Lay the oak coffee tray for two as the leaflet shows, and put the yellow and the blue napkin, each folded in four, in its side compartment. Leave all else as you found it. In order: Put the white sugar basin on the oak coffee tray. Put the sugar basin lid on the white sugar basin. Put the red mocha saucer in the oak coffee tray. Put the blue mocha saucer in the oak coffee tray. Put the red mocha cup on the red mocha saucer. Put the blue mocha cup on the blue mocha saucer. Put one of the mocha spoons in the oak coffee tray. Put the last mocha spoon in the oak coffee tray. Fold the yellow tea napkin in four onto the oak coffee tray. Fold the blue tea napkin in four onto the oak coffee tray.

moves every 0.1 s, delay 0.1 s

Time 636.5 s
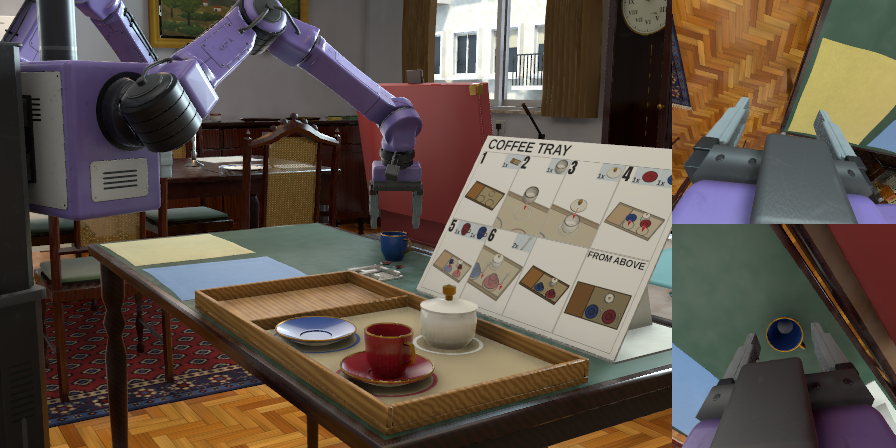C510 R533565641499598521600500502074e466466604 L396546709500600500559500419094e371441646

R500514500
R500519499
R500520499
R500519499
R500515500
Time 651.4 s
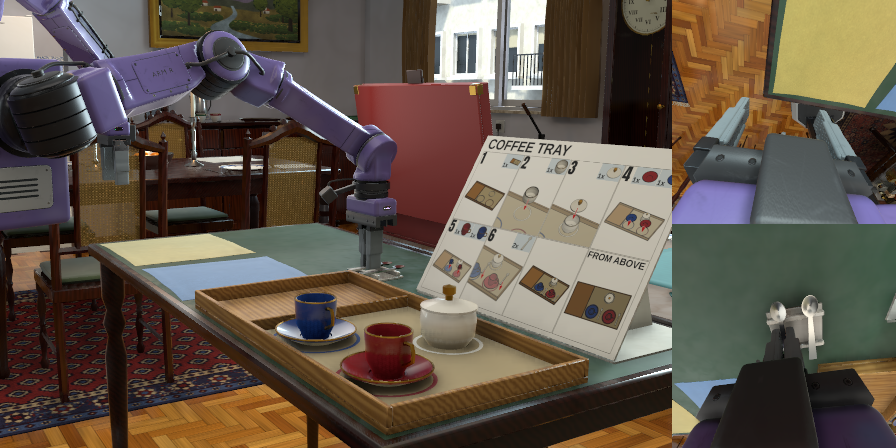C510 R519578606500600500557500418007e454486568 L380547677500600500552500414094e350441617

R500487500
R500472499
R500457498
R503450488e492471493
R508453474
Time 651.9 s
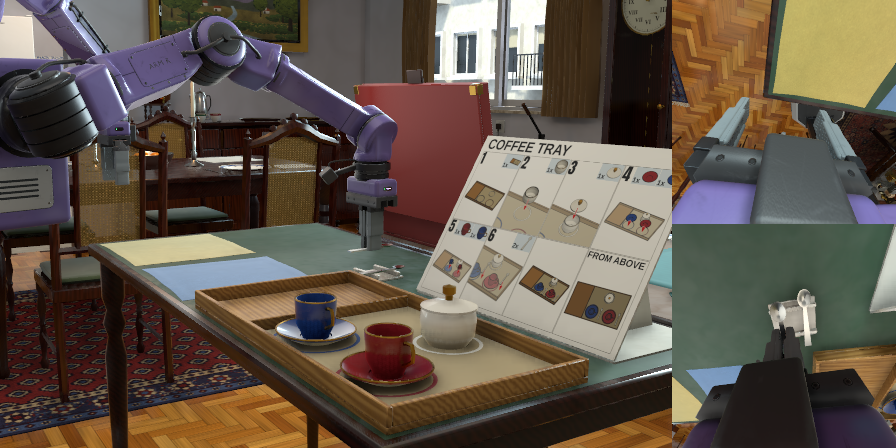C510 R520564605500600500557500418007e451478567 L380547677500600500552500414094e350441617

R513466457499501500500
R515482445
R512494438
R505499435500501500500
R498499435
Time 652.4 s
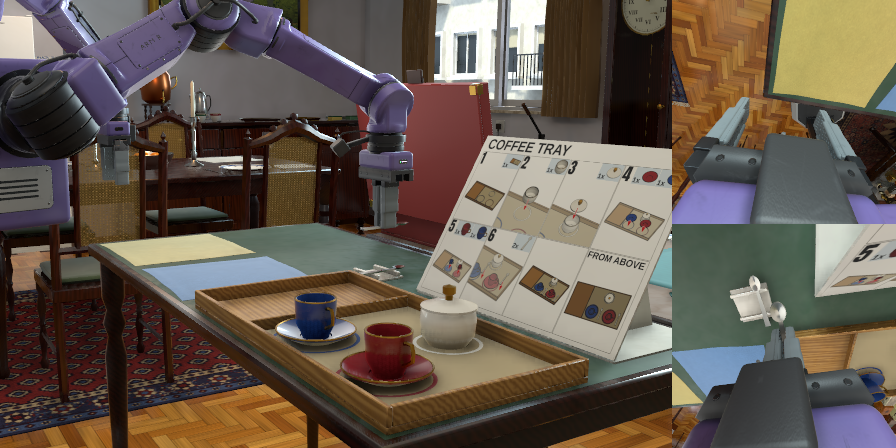C510 R525556580500600500556500417007e452465557 L380547677500600500552500414094e350441617

R493499435500502500500e495477481
R490499436
R488500436
R487500436499501500500
R486500436
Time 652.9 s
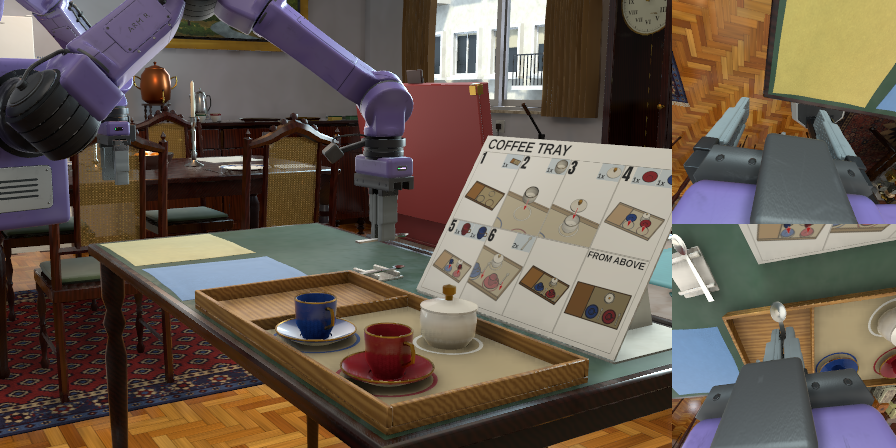C510 R521556550500600501554501416007e450455547 L380547677500600500552500414094e350441617

R485499436499501500500
R485499436499501501500
R485499436499502501500e499489475
R485500436e500491475
R485500436e500492474
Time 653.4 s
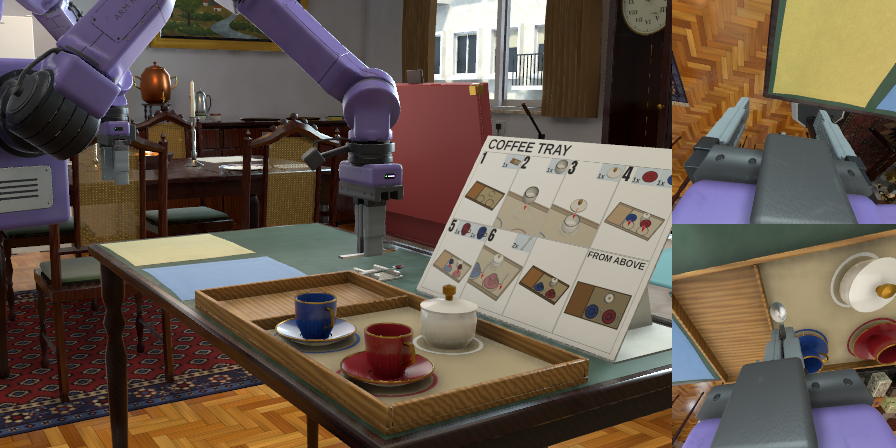C510 R514556520500600501553500415007e449448533 L380547677500600500552500414094e350441617

R485500436499501500500
R486504437
R487512440499501500500
R488523449
R492531462499501500500
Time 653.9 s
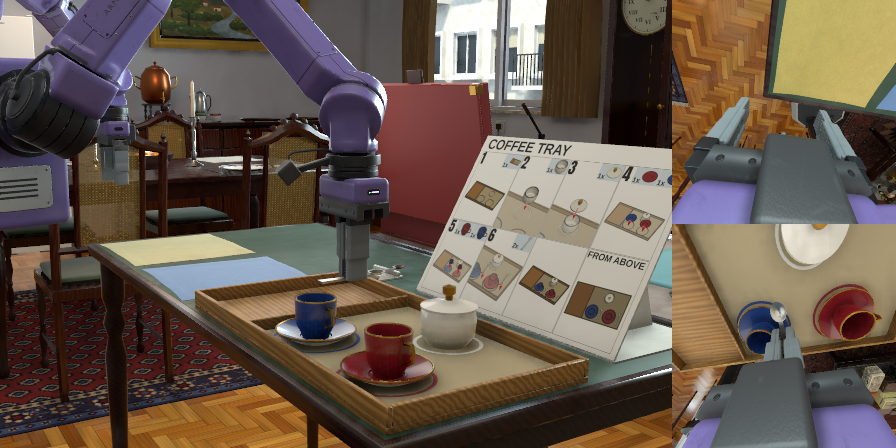C510 R507560492500600500552501414007e452447518 L380547677500600500552500414094e350441617

R495532477
R498526488
R499517495
hold
hold
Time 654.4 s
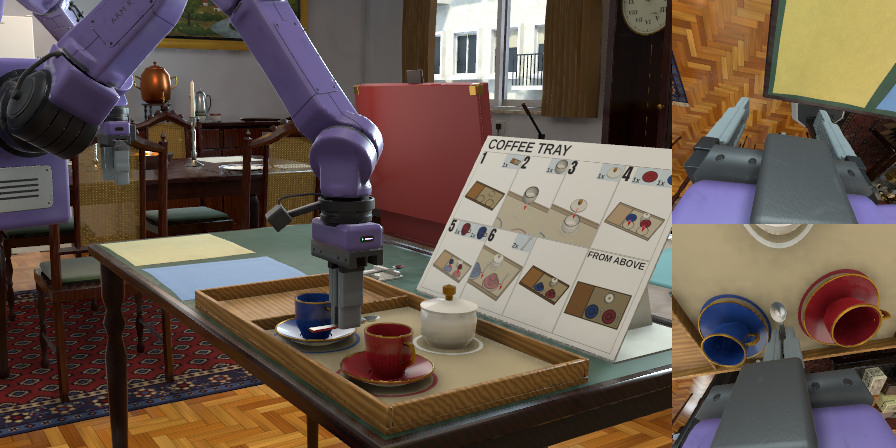C510 R506571485500600500551500414007e458452513 L380547677500600500552500414094e350441617

R500500500
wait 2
R501507500
R502513501
R502518501
R502517501
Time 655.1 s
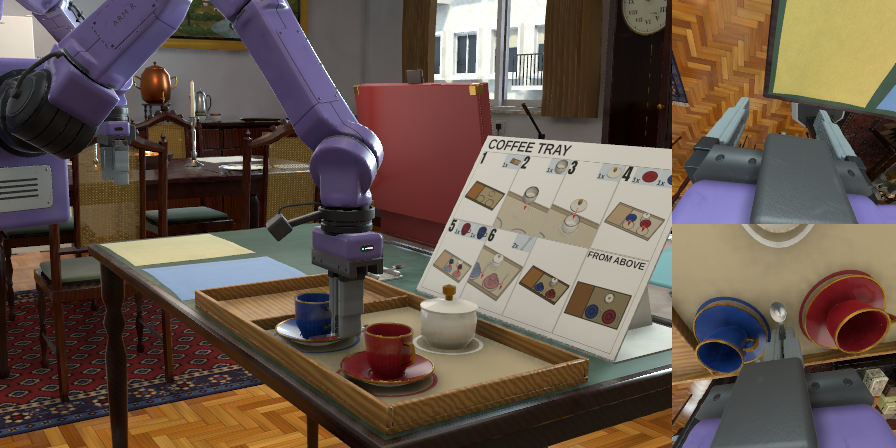C510 R506575486500600500551500414007e460455512 L380547677500600500552500414094e350441617

R501515500
R500511500
R499506500
hold
hold
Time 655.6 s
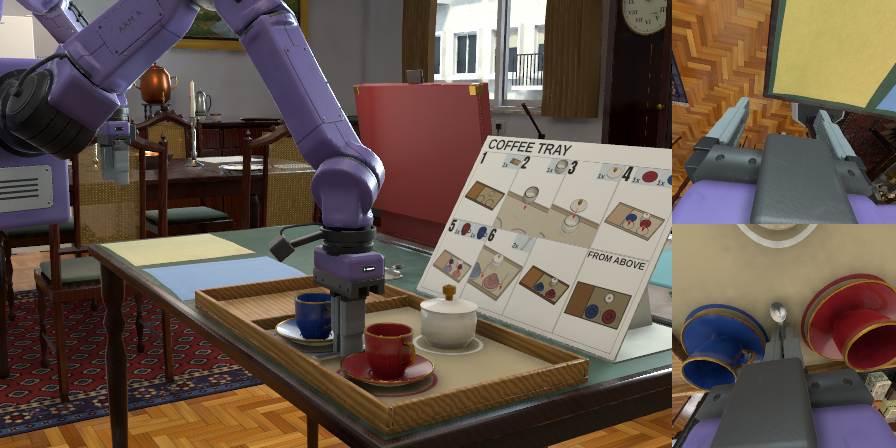C510 R507579486500600500551500414007e462457511 L380547677500600500552500414094e350441617

R500500500
hold
R500500500501500500510
hold
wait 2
R500499500
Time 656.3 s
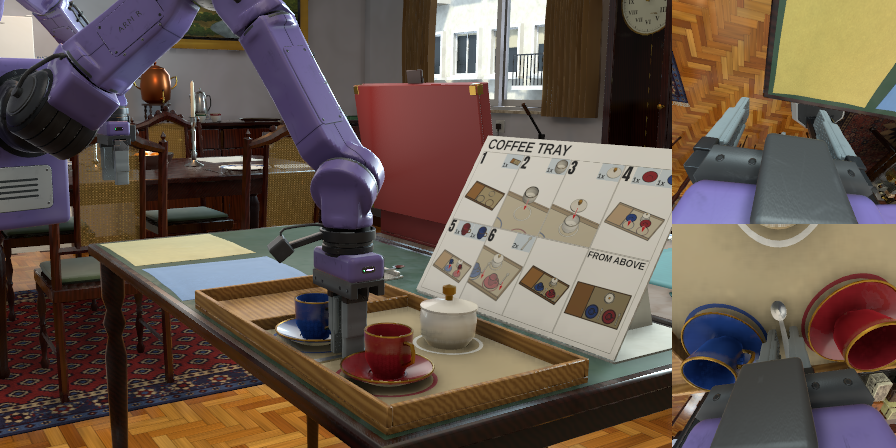C510 R507579486500600500551500414017e462457510 L380547677500600500552500414094e350441617

R500492500
R500482500
R500468501e485484513
R500458504e480480517
R502454515e477478522
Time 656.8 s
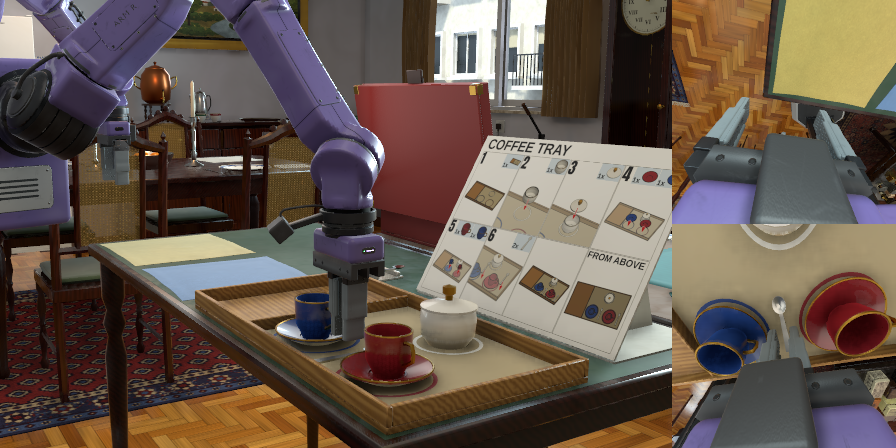C510 R507569486500600500551500414017e457452514 L380547677500600500552500414094e350441617

R504456528e477480524
R507468543
R509482554500499500500
R510493560
R511497562500499500500
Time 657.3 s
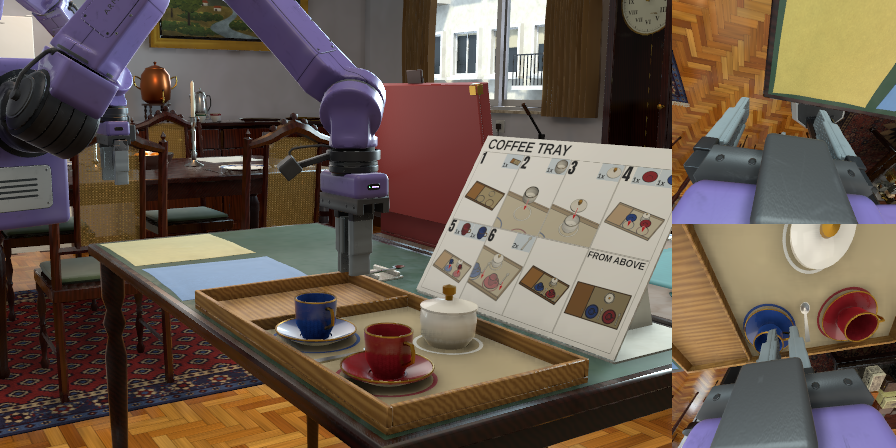C510 R510556506501600500552499414017e449446527 L380547677500600500552500414094e350441617

R510499562500499501500
R510500562501498501500
R510501562e498510529
R510500562
R510500562501499500500
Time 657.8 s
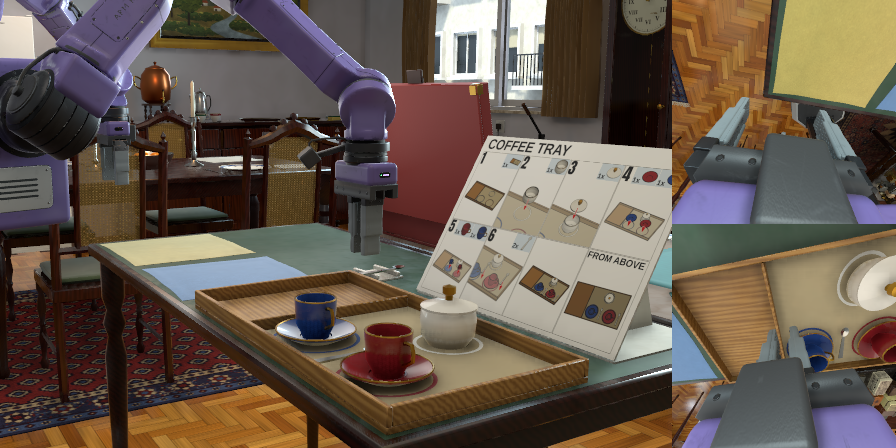C510 R514556535500600500553500415017e448450541 L380547677500600500552500414094e350441617

R510500563
R510500562
R510500562500499500500
R510500561500498500500
R510501561
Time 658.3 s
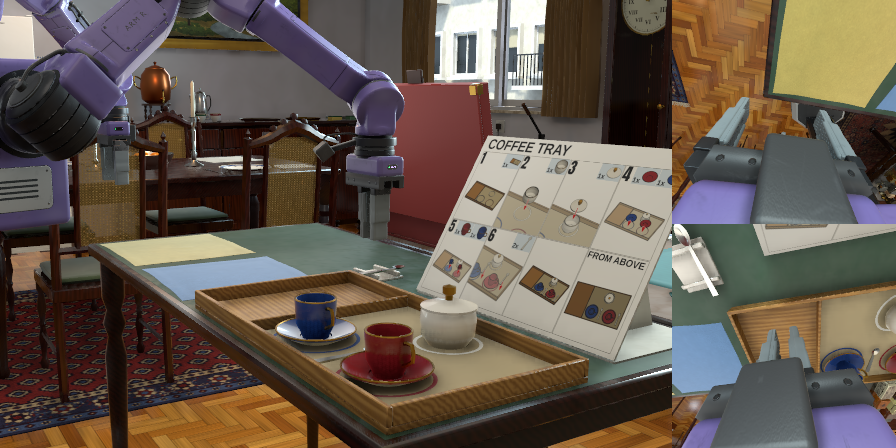C510 R519555564499600499555500416017e448457553 L380547677500600500552500414094e350441617

R510501562501498499500e505524522
R509504561e506527522
R509513557e510533521
R508524551501499500500
R507533537
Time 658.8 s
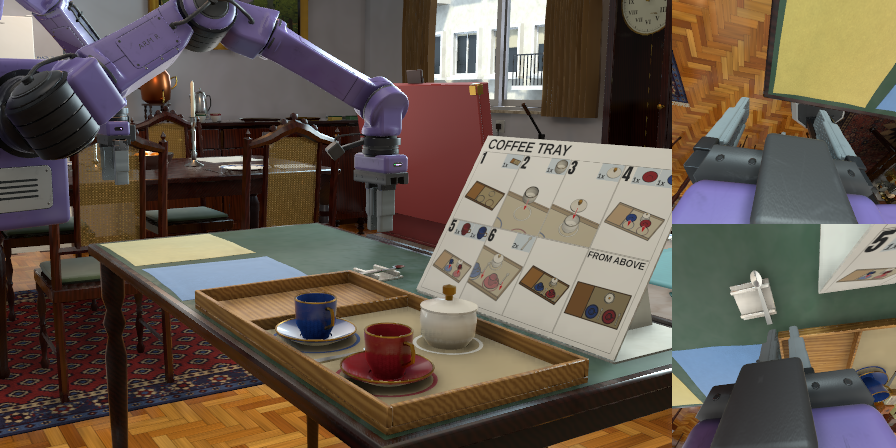C510 R523560591500600499556499417017e452471562 L380547677500600500552500414094e350441617

R504536524
R503530512
R502521506
R501511502
hold
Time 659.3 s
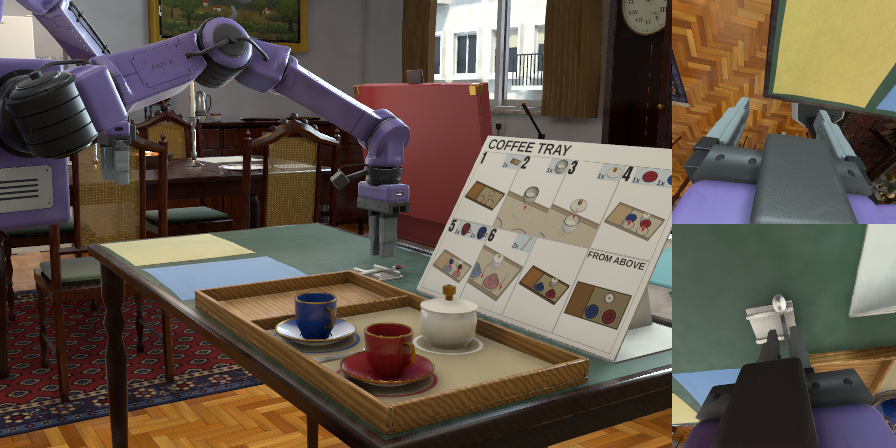C510 R524572598500600500557500417017e456482565 L380547677500600500552500414094e350441617

hold
hold
R501506499500500500509
R501512499
R501516499
R501515500
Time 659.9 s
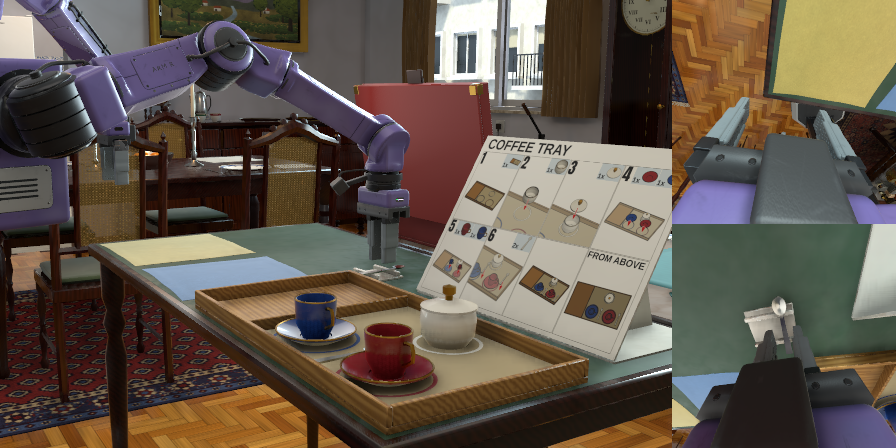C510 R524575598500600500557500418026e456484565 L380547677500600500552500414094e350441617

R501510500
hold
hold
hold
R500500500500500500474
hold
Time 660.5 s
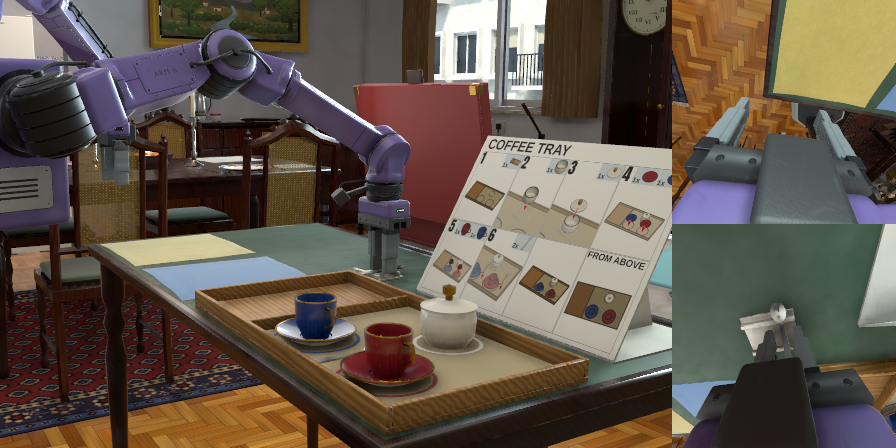C510 R525578598500600500557500418026e457486565 L380547677500600500552500414094e350441617

hold
hold
R500495499
R500487499
R500473499
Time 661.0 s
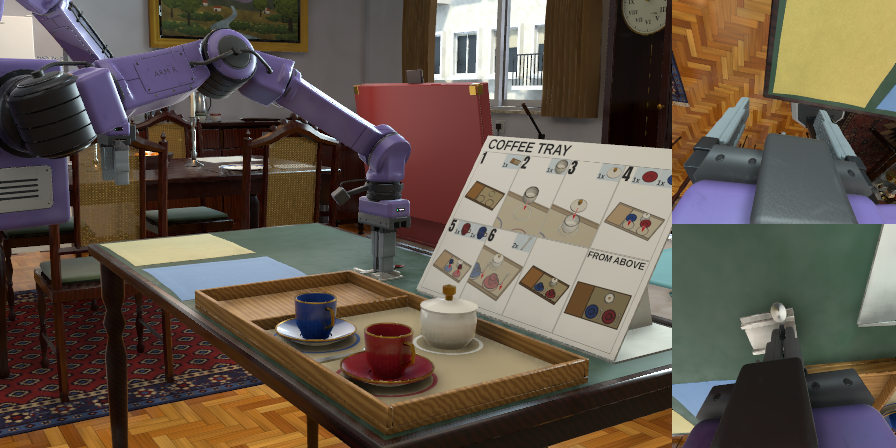C510 R525577598500600500557500418007e457485565 L380547677500600500552500414094e350441617

R499458498
R500447492e489469494
R500442484
R500449471
R500462455
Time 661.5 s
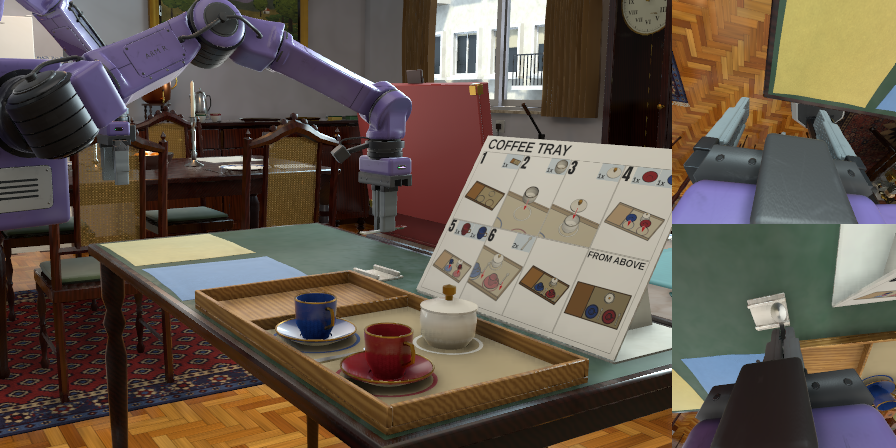C510 R525554593501600500557500418007e452470561 L380547677500600500552500414094e350441617

R501478442
R501489436499501500500
R502496434
R501499434499502500500e500483478
R501500434e502486477
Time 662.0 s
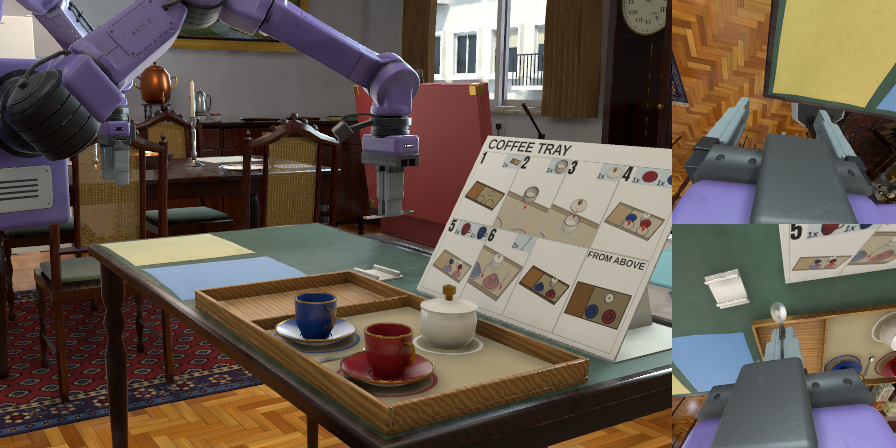C510 R526548564500600500556500417007e450457550 L380547677500600500552500414094e350441617

R501500434e503487476
R501500434e505489474
R501500434500501500500e506491473
R501500435
R500500435
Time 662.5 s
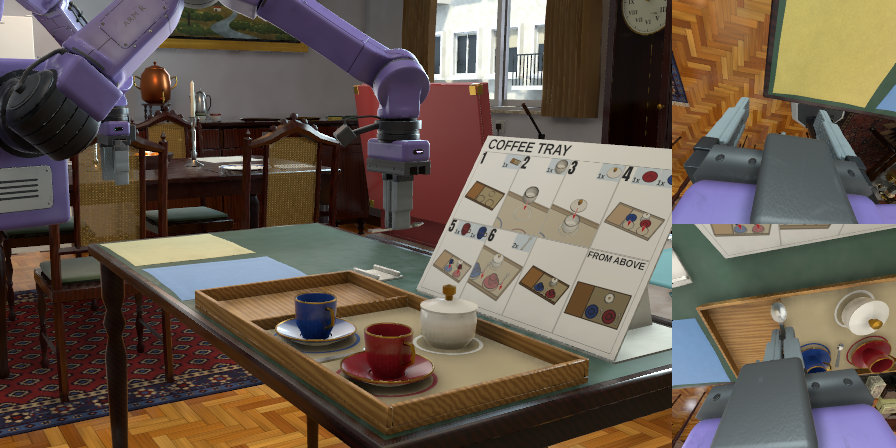C510 R526548534500600501555500416007e453452537 L380547677500600500552500414094e350441617

R500499435499501500500
R501499435
R501500435499501500500
R501500435
R501500434500502500500e509505470
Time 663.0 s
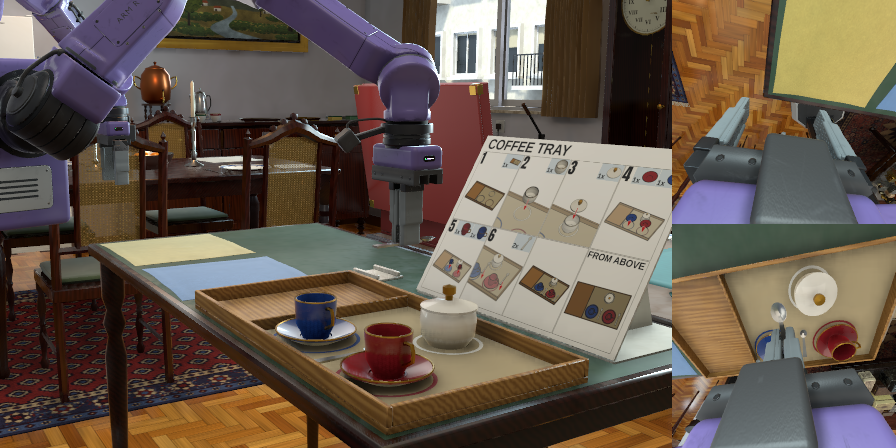C510 R527548503500600500554500416007e456451522 L380547677500600500552500414094e350441617

R501500435
R501499435
R501500435499501500500
R501502435
R501506436
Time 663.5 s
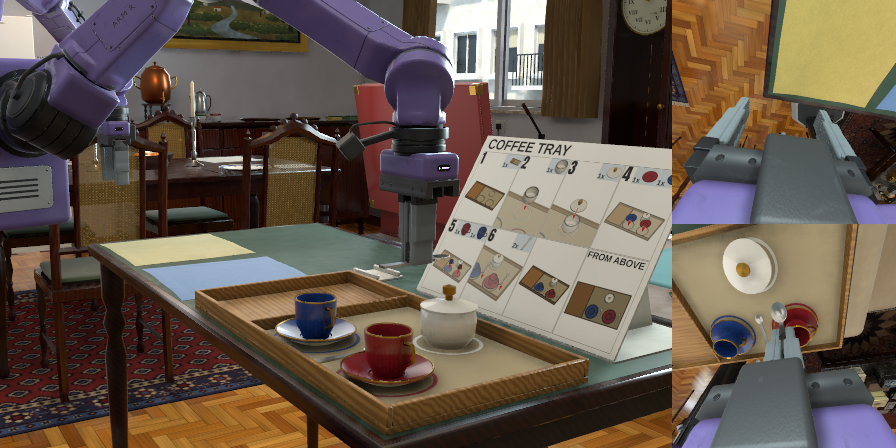C510 R528548473500600501552501414007e460456506 L380547677500600500552500414094e350441617

R501516441
R501531450499501499500
R501541462
R501545476
R501539487
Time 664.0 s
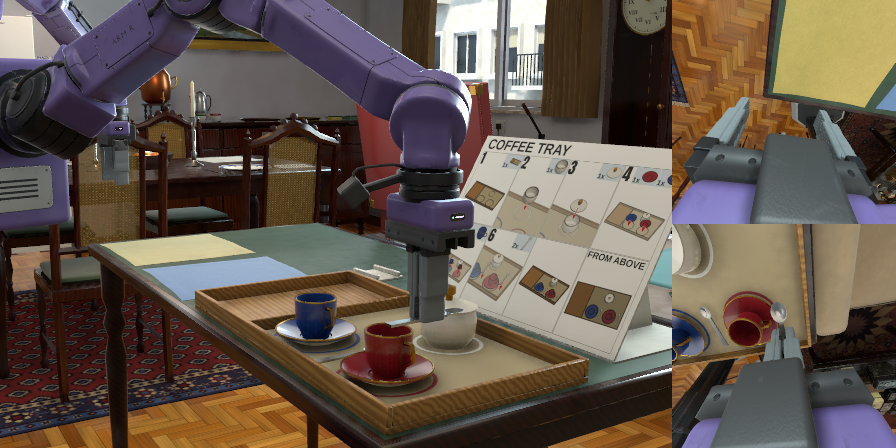C510 R528562451500600501551501414007e466468492 L380546677500600500552500414094e350441617

R501529494
R500517498
R500508500
R500502500500500500500
R500500500
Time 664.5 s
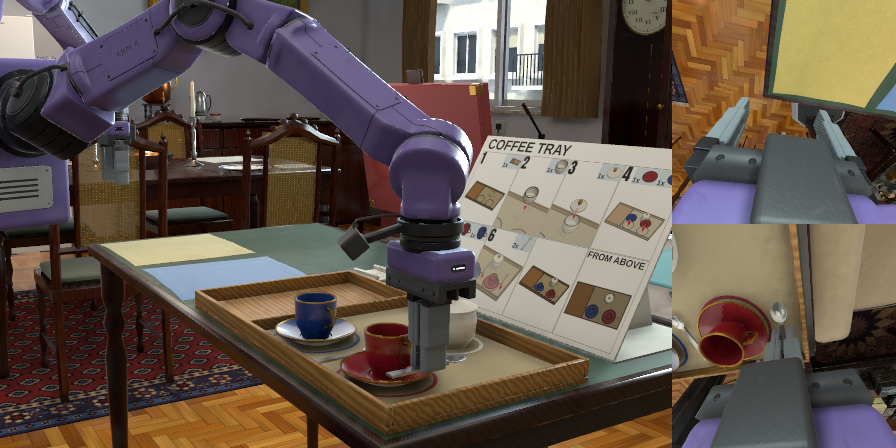C510 R528571449500600500551500414007e467473490 L380547677500600500552500414094e350441617

hold
hold
R501506501
R502513501
R502518501
R502518501
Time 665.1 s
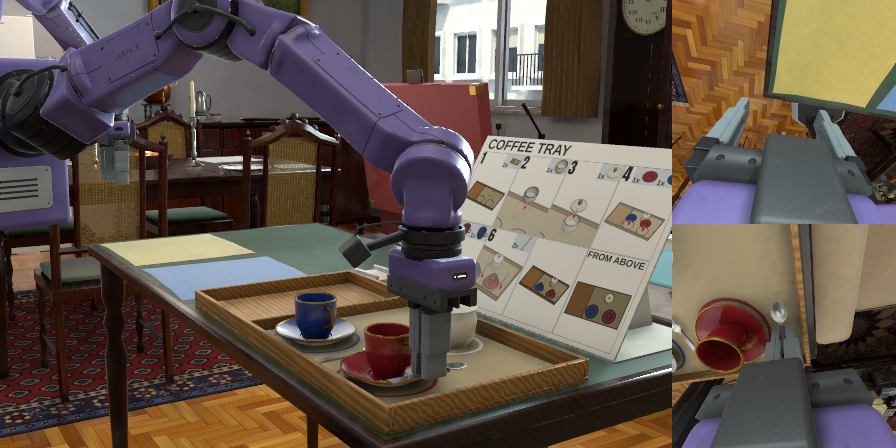C510 R528575449500600500551500414007e468476489 L380547677500600500552500414094e350441617

R502515501
R501511501
R500506500
hold
hold
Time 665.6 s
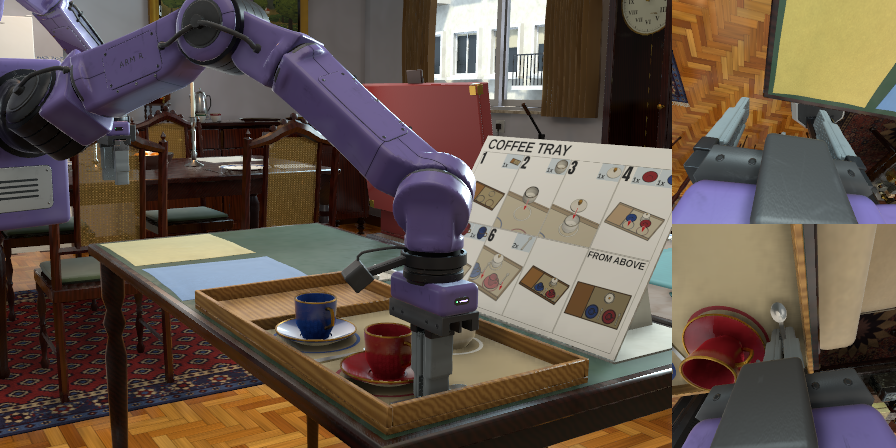C510 R529579450500600500551500414007e469479488 L380547677500600500552500414094e350441617

hold
R500500500500500500510 L500500500500500500460
L500500500500500500460
L500500500500500500460
L500500500500500500472
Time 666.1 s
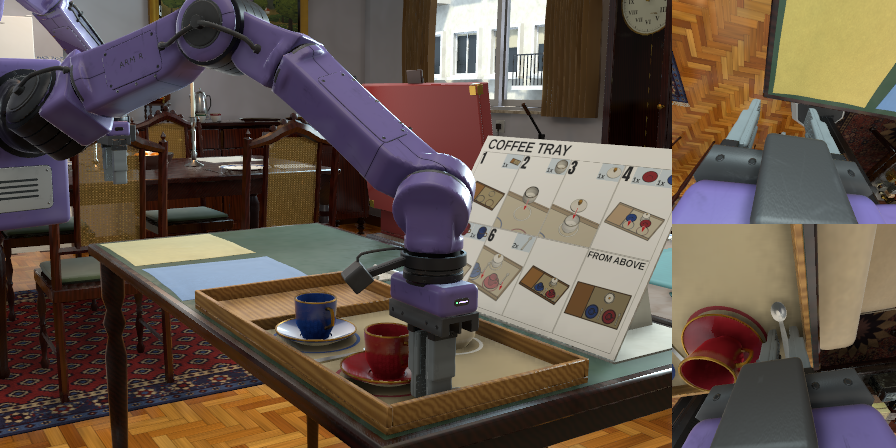C510 R529580450500600500551500414017e469479488 L380547677500600500552500414054e350441617

hold
hold
R500498500
R500491500 L501500501500503500500
R500482501 L503500502500507500500
R499468502 L505500503500512500500
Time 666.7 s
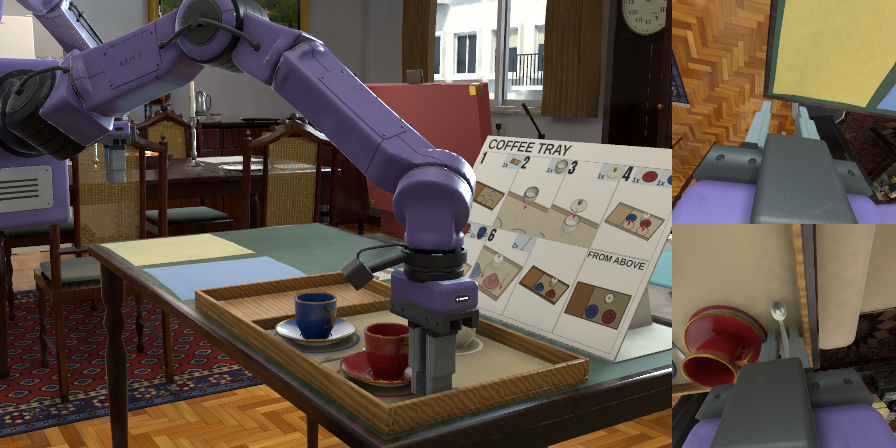C510 R529577450500600500551500414017e469477489 L381547677500600500548500412037e350441617

R497457505500499500500 L507500504500516500500
R492453514500497500500 L509500504500519500500
R486456525500494501500e484461524 L510500505500521500500
R480468539500491501500e482460530 L511500505500522500500
R475481549500489501500e480463533 L511500506500522500500
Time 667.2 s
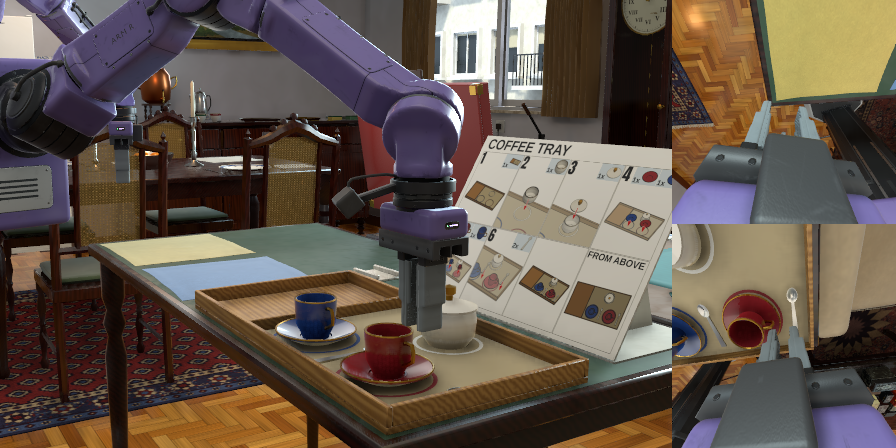C510 R525558458500600500557500418017e462461497 L385546679500600500520500402037e349442622

R472492555500487501500e478467532 L511500505500523500500
R471497556500487501500e478471530 L510500505500522500500
R471500557501486501500e478475528 L511500505500522500500
R471501557501487500500 L511500505500522500500
R471501557501487500500 L510500505500522500500
